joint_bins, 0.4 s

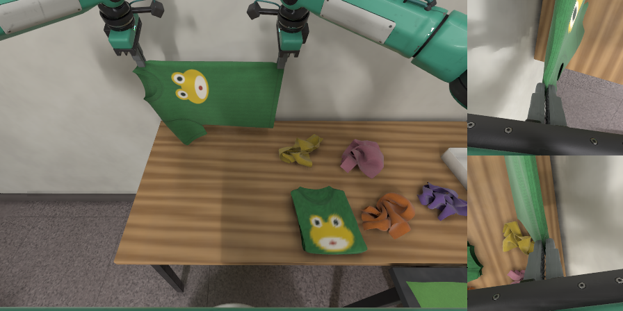R joints 99 26 -86 76 81 -87 -40, 755 -134 1125, 33 -1 -94, 94 0 33, 4. L joints 109 38 -102 78 91 -78 -49, 757 266 1128, 34 1 -94, -94 -1 -34, 3. Torso joints 642. Base. Head 0 49. Camera 136 1 1430, 66 0 -75, 0 -100 0

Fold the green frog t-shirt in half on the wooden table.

125 138 123 154 125 133 144 3 127 140 124 154 121 134 143 1 128 128 128 128 128 128
